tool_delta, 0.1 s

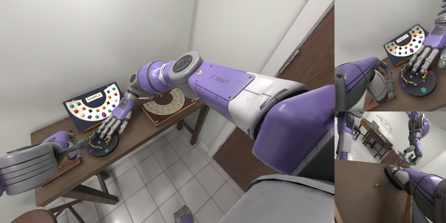R -211 520 319, -28 94 -19, -46 -30 -84, 29, tips 55 104 74, 27 143 97, 4 153 102, -18 146 95. L -313 436 172, -1 100 8, 66 7 -75, 0, tips 19 -37 106, 23 -51 107, 6 -45 62, -10 -43 56. Base. Head -34 52. Camera 509, 0 78 62, 100 0 0

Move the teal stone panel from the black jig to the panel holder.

R504493506503500497485i507486513m500500500r501500502 L468490503489494515500t500490495i498508495r500500500 B500500500
